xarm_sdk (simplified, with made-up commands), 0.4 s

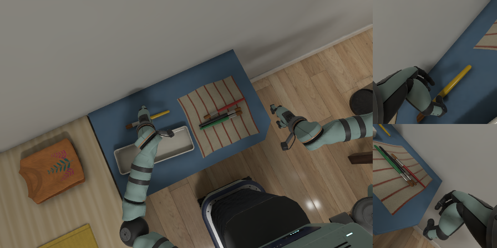R 466 -211 862, 5 0 -100, 100 0 5, 15, tips 14 20 90, 14 59 91, 5 36 62. L 670 234 824, 9 0 -100, -100 4 -9, 17, tips 14 -18 90, 14 -60 92, 6 -37 62. Base. Camera 425 177 1845, 16 -7 -99, -41 -91 0
right.set_servo_cartesian([466.2, -211.0, 862.3, 176.9, -0.1, 89.9])
right.set_gripper_position(161)
right.move_thumb(14.0, 19.8, 90.2)
right.move_index(14.1, 59.0, 91.3)
right.move_middle(5.4, 36.4, 62.2)
left.set_servo_cartesian([669.8, 234.3, 823.7, -175.0, 0.2, -92.3])
left.set_gripper_position(184)
left.move_thumb(13.9, -18.4, 90.3)
left.move_index(13.9, -60.2, 91.8)
left.move_middle(5.6, -36.8, 62.0)
base.move(0.0, 0.0, 0.0)

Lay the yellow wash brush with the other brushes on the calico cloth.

right.set_servo_cartesian([466.3, -211.0, 862.1, 176.9, 0.0, 89.9])
right.set_gripper_position(163)
right.move_thumb(13.8, 19.7, 90.3)
right.move_index(14.1, 59.1, 91.3)
right.move_middle(5.4, 36.4, 61.6)
left.set_servo_cartesian([670.4, 234.9, 794.6, -175.0, 0.1, -92.3])
left.set_gripper_position(89)
left.move_thumb(15.0, -23.7, 90.8)
left.move_index(15.2, -51.6, 91.8)
left.move_middle(5.6, -36.8, 62.1)
